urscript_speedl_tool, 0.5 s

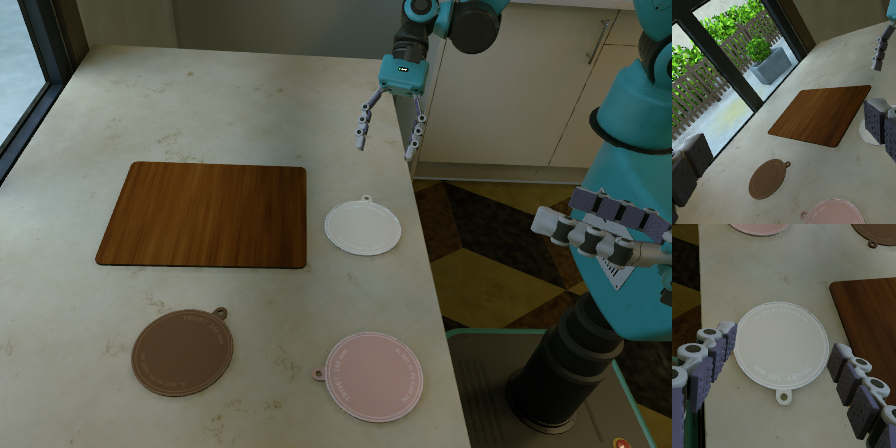R 131 542 760, -21 64 -74, -95 3 30, 77. L 250 335 387, -76 15 64, 64 35 68, 116. Camera 682, 5 70 71, 100 -8 0

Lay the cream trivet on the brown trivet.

speedl(in_tool([-0.085, 0.028, 0.041, 0.13, -0.22, -0.18]), a=5) # right
rq_move(86) # right
speedl(in_tool([0.000, 0.000, 0.000, 0.00, 0.00, 0.00]), a=5) # left
rq_move(0) # left
